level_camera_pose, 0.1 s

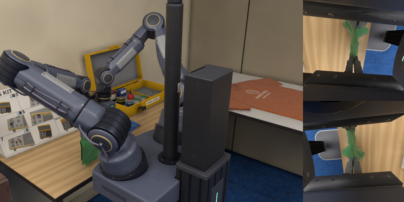R -215 629 1230, -9 99 -11, -78 0 63, 3. L -278 630 1151, 0 100 0, 78 0 -62, 4. Base. Camera 778, 0 38 92, 100 0 0
R446657558491599489422500563003 L431658538500600500578500438004 B500500500

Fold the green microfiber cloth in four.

R450658555492599489422500563001 L434658535500600500578500437000
